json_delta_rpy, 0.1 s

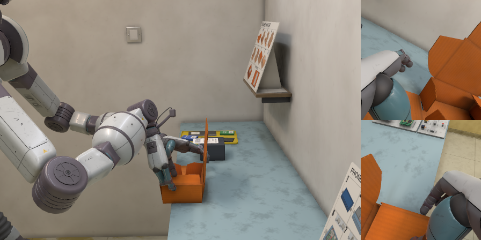R 660 -121 843, 42 25 -87, -19 -91 -36, 30, tips 21 23 153, 22 93 154, 9 54 93. L 730 119 815, -4 -91 -42, -100 5 0, 119, tips 21 44 130, 30 -159 131, 6 -161 131. Base. Camera 504 -1457 1388, 14 96 -24, 99 -15 -3

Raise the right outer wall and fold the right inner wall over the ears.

{"left": {"position": {"x": 0.0, "y": -11.5, "z": -3.6}, "rotation": {"roll": -0.2, "pitch": -0.2, "yaw": -0.5}}}
